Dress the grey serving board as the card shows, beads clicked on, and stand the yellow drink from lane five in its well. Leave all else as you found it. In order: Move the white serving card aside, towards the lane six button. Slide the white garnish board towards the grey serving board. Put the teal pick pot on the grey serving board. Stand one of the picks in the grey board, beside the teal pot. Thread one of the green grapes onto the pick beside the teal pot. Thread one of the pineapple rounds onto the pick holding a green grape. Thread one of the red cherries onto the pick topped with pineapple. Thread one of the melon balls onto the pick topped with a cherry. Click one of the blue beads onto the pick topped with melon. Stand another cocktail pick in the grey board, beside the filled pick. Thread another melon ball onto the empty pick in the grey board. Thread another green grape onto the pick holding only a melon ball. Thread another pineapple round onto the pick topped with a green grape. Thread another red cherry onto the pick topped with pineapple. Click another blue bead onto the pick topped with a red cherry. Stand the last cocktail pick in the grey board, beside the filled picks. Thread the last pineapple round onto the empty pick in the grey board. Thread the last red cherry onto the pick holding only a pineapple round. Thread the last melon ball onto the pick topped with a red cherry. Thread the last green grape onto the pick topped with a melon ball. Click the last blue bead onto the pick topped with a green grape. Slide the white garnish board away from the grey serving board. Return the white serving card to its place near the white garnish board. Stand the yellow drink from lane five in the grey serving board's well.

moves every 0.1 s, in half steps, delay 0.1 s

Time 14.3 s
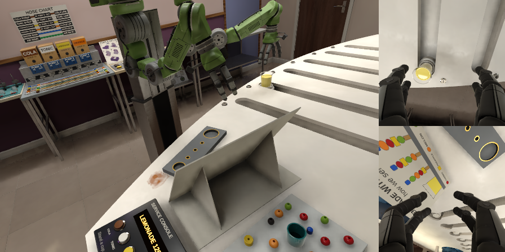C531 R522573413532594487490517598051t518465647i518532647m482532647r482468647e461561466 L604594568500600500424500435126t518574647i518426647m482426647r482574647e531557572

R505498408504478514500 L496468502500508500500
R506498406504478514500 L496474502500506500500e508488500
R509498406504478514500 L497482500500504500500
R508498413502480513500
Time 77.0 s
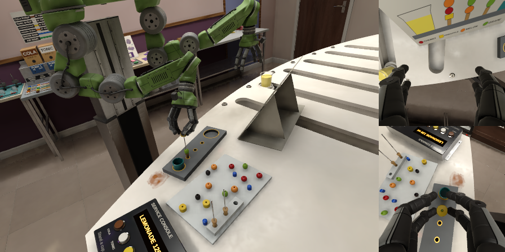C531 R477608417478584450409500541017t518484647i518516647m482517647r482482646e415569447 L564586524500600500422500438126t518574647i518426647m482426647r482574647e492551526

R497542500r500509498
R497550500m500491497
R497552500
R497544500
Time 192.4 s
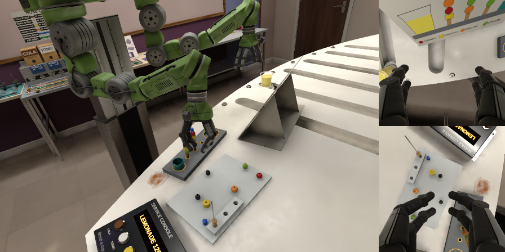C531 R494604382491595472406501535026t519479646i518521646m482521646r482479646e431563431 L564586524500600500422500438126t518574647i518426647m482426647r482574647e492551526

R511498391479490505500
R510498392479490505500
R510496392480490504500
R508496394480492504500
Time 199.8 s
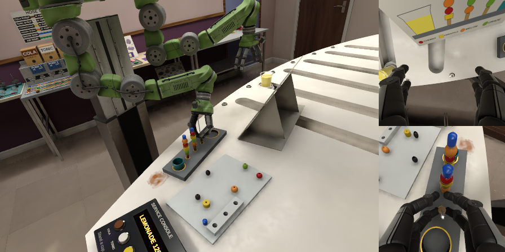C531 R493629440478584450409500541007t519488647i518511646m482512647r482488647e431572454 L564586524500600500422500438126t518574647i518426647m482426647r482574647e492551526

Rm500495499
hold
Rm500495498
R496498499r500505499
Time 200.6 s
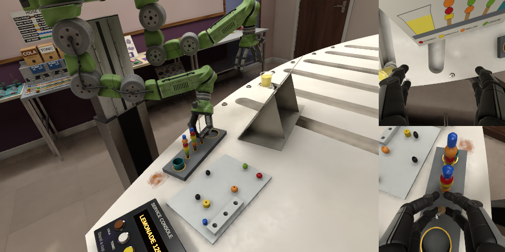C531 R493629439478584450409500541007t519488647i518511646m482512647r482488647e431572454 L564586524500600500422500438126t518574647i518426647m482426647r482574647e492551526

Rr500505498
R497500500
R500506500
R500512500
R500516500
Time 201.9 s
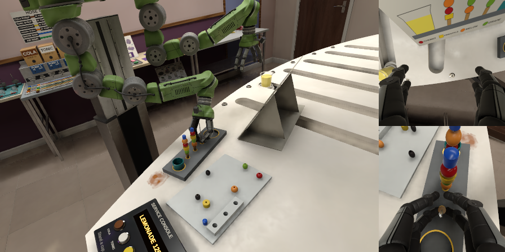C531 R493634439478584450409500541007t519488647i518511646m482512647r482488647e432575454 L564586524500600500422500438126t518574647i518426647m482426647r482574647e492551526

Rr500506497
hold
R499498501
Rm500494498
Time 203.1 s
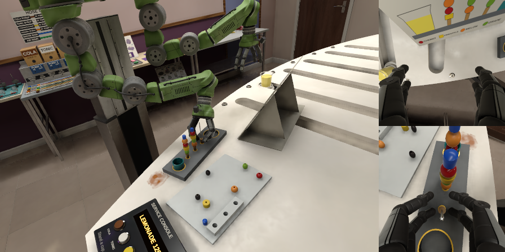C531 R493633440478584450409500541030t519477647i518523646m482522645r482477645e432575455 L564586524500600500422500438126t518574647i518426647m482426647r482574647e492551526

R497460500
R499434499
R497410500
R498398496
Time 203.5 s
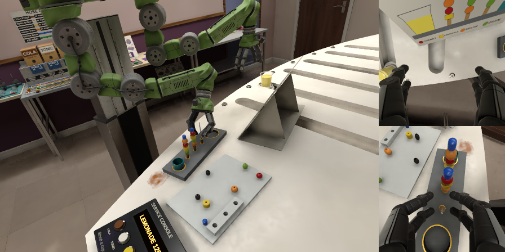C531 R494621440478584450409500541031t519477647i518523646m482524647r482476647e431568454 L564586524500600500422500438126t518574647i518426647m482426647r482574647e492551526

R502404480499498501500
R508420459499496501500
R516452430499494501500
R522482406499492501500e512498473
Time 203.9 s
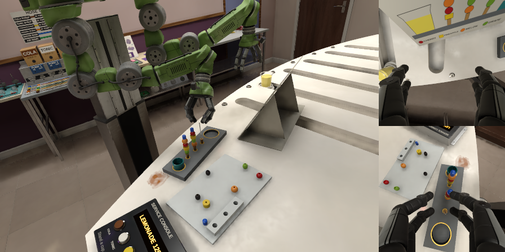C531 R496605432480584450408500538031t519477647i518523646m482524647r482476647e432558452 L564586524500600500422500438126t518574647i518426647m482426647r482574647e492551526

R517506393499490501500e507514469
R510516389500486500500
R498524390499484499500
R490530393499484499500
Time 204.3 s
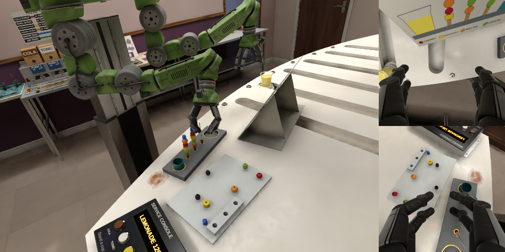C531 R499608409483584448405499530031t519477647i518523646m482524647r482476647e432563445 L564586524500600500422500438126t518574647i518426647m482426647r482574647e492551526

R484534396499484499500
R484536396499484499500
R486536394499484499500
R487536393500484497500
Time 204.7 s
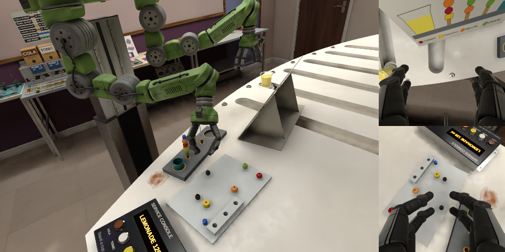C531 R497615390488584447402499521031t519477647i518523646m482524647r482476647e429568441 L564586524500600500422500438126t518574647i518426647m482426647r482574647e492551526

R487534393500484497500
R487536396499484499500
R486538403499486499500
R488540416497486497500
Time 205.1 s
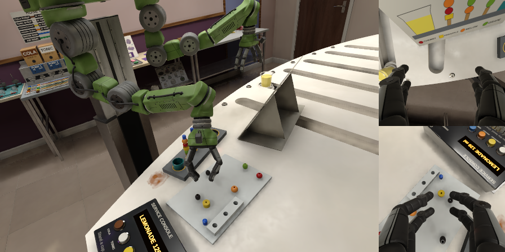C531 R495623366494584446400499510031t519477647i518523646m482524647r482476647e428573432 L564586524500600500422500438126t518574647i518426647m482426647r482574647e492551526

R492540444
R495536473500496497500
R497522492
hold
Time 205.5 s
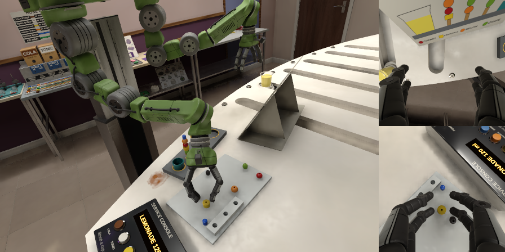C531 R494630358496584446400500506031t519477647i518523646m482524647r482476647e428575430 L564586524500600500422500438126t518574647i518426647m482426647r482574647e492551526

hold
hold
R499516501
R499532501
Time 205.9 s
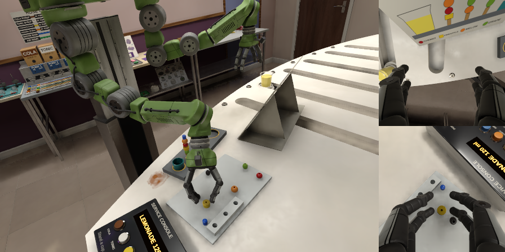C531 R494631358497584446400500506031t519477647i518523646m482524647r482476647e428576430 L564586524500600500422500438126t518574647i518426647m482426647r482574647e492551526

R499536501
R499526501
R499514501
hold
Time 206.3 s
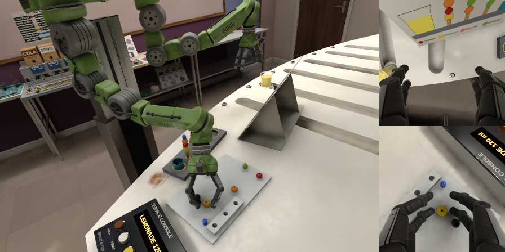C531 R494637359497584446400500506031t519477647i518523646m482524647r482476647e428577430 L564586524500600500422500438126t518574647i518426647m482426647r482574647e492551526

hold
hold
R497502500t500505500i500496501m500495500r500506500
R497504500
Rt500505500i500496500m500495500r500506500
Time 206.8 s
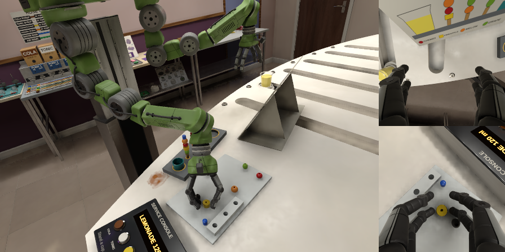C531 R494638359497584446400500506025t519480647i518521647m482521647r482480647e428577430 L564586524500600500422500438126t518574647i518426647m482426647r482574647e492551526

R497500500t500501499m500498499r500502499
Rt500504499i500493498m500493498r500507498
R497496500t500508497i500487495m500487495r500513495
R497476500t500512496i500482493m500482493r500519493
R496454507i500487494m500482493
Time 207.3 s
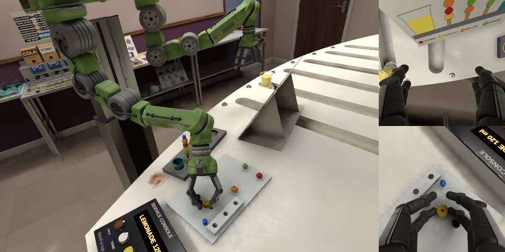C531 R494638359497584446400500506008t519487645i518511644m482518646r482483646e428577430 L564586524500600500422500438126t518574647i518426647m482426647r482574647e492551526

R496440534500504500500t500504499i500494498m500484494r500516494
R494440563500508500500t500492504i500512506m500498501r500500501
R493446584499512501500
R493450597499516501500i500510504
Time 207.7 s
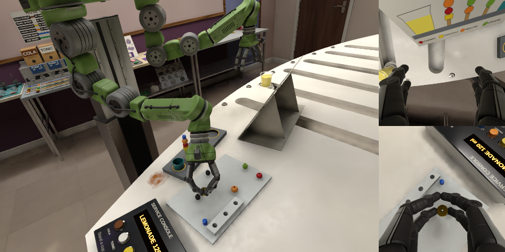C531 R493626367496584446400501509005t519488645i518509644m482518647r482482647e425575435 L564586524500600500422500438126t518574647i518426647m482426647r482574647e492551526

R493454602500516500500m500496500r500502500
R493456602501516501500m500496499r500503499
R493456602501516501500r500504499
R493456602501516501500m500496499r500505498
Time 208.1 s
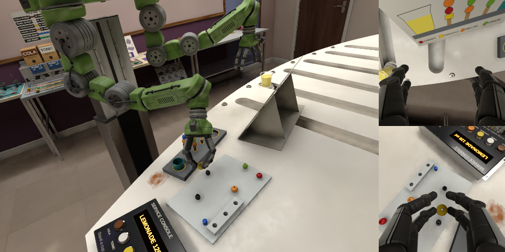C531 R492616388490584446402501519016t519484647i518516646m482518648r482481648e423571441 L564586524500600500422500438126t518574647i518426647m482426647r482574647e492551526

R493456602501516501500
R491458601501516501500m500496498r500505498
R491466598501516501500m500495498r500505498
R493476597501516501500r500506498
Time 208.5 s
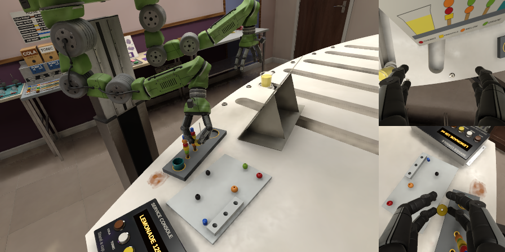C531 R491608409485584447404501529017t519484647i518516646m482518647r482482647e424565446 L564586524500600500422500438126t518574647i518426647m482426647r482574647e492551526

R494486592501516501500m500494498
R492494585501514501500
R493500567501510501500r500506498
R495500550501508501500m500493498r500507498
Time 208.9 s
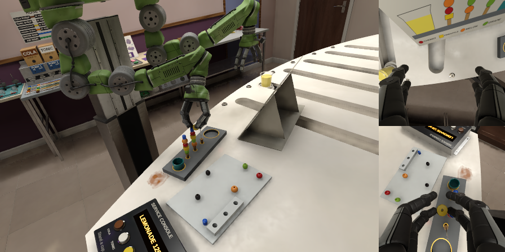C531 R490605427480584449408501538017t519484647i518516646m482518647r482482647e426560451 L564586524500600500422500438126t518574647i518426647m482426647r482574647e492551526

R495500526m500493497
R496498510
Rr500508498
Rm500493498
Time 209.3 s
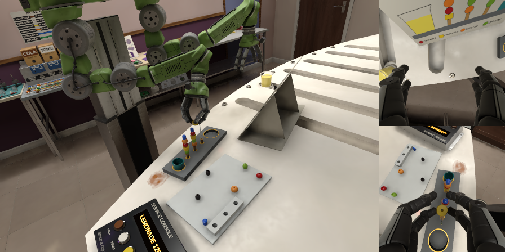C531 R490605432478584450409500540017t519484647i518516646m482518647r482482647e427559452 L564586524500600500422500438126t518574647i518426647m482426647r482574647e492551526

R499500501
R505500515m500492498r500508497
R511502529r500508497
R514502535m500491497r500509497
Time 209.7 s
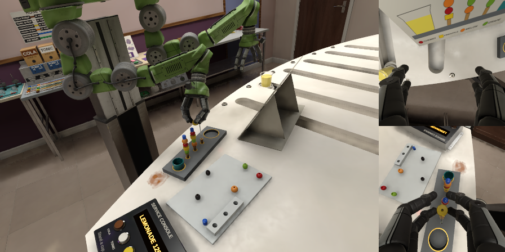C531 R491605434478584450409500541017t519484647i518516646m482518647r482483647e429558453 L564586524500600500422500438126t518574647i518426647m482426647r482574647e492551526

R512504528
R506506517
R499510507m500490497
R496514502r500509497
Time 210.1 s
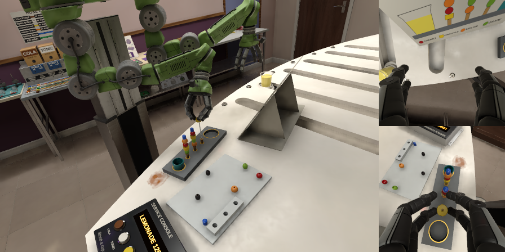C531 R493607439477584450409500541017t519484647i518516646m482518647r482483647e432558454 L564586524500600500422500438126t518574647i518426647m482426647r482574647e492551526

R497522500
R497538500m500489497e503520500
R499556499m500489496r500510497e501522499
R497570500
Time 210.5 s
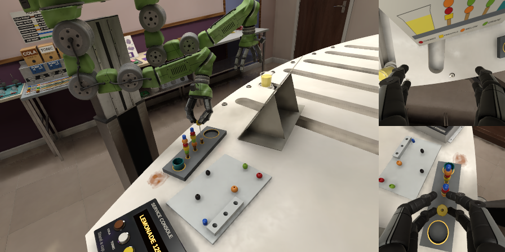C531 R493613440477584450409500541017t519484647i518516646m482518647r482483647e432562455 L564586524500600500422500438126t518574647i518426647m482426647r482574647e492551526

R497572500m500489496
R497562500m500489496
R496548499r500511496
R496526499
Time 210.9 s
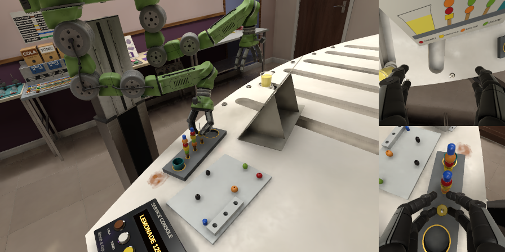C531 R493627440477584450409499541017t519484647i518516646m482517647r482482647e432570455 L564586524500600500422500438126t518574647i518426647m482426647r482574647e492551526

Rm500488496
hold
Rr500512496
Rt500497500i500503500m500491496r500509496
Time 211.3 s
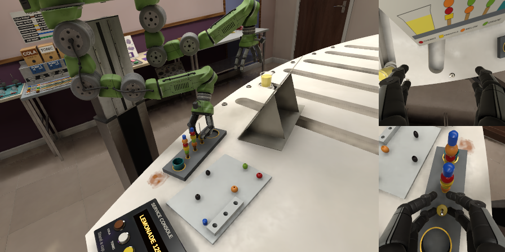C531 R493629440478584450409500541017t519484647i518516646m482517647r482483647e432571454 L564586524500600500422500438126t518574647i518426647m482426647r482574647e492551526

Rt500492500i500508500m500497497r500503496
R499496499t500491500i500510500m500500497r500500497
R497494500m500501497r500498497
R497492500i500504500m500503499r500497499
R497490500m500504500r500497500
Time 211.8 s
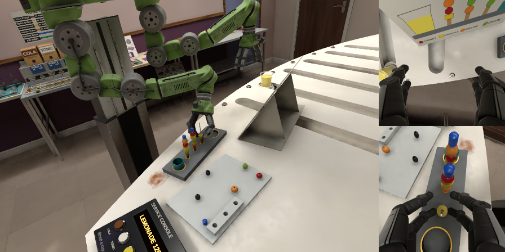C531 R493629440478584450409500541035t519475647i518525647m482519644r482481644e432571454 L564586524500600500422500438126t518574647i518426647m482426647r482574647e492551526

R497480500m500505501r500496501
R497456500m500505502r500495502
R496430499m500504502r500496502
R499406499
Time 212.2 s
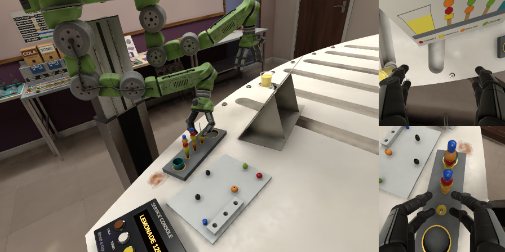C531 R493622440478584450409500540036t519474647i518526647m482524645r482476645e431566454 L564586524500600500422500438126t518574647i518426647m482426647r482574647e492551526

R502400491500498500500
R526426466500486500500
R549464441499472501500
R563492425499464501500
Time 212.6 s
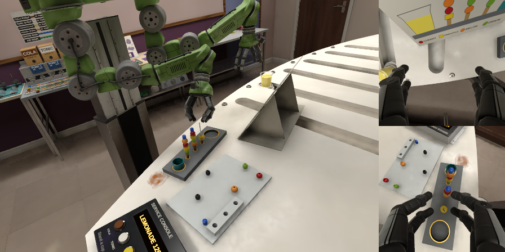C531 R496606437481584450407501537036t519474647i518526647m482526646r482474646e432558454 L564586524500600500422500438126t518574647i518426647m482426647r482574647e492551526

R568502421500460500500
R567516418499458499500
R566526419500458497500
R568534421500458497500
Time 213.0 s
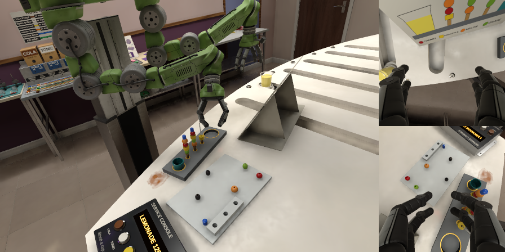C531 R510607421493584446401499511036t519474647i518526647m482526646r482474646e437562450 L564586524500600500422500438126t518574647i518426647m482426647r482574647e492551526

R568536421500458497500
R568540421500458497500
R568540421500458494500e523508467
R568540421500458494500e525504464 Le503498500
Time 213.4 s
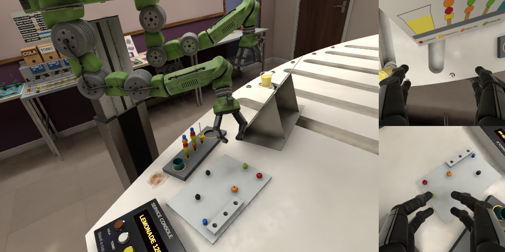C531 R525614405508584446402498483036t519474647i518526647m482526646r482474646e442566444 L564586524500600500422500438126t518574647i518426647m482426647r482574647e492551526

R566540422500458497500
R559540430500460497500
R550538440501464496500
R531542461501478496500
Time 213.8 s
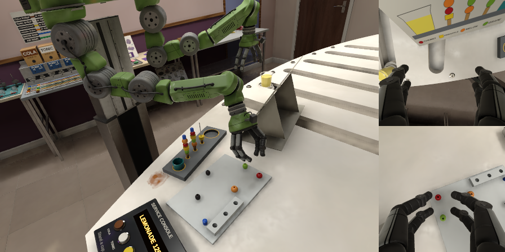C531 R540624388524584452412498453036t519474647i518526647m482526646r482474646e450566434 L564586524500600500422500438126t518574647i518426647m482426647r482574647e492551526

R516538480
R505524494
R499508499500498497500
hold
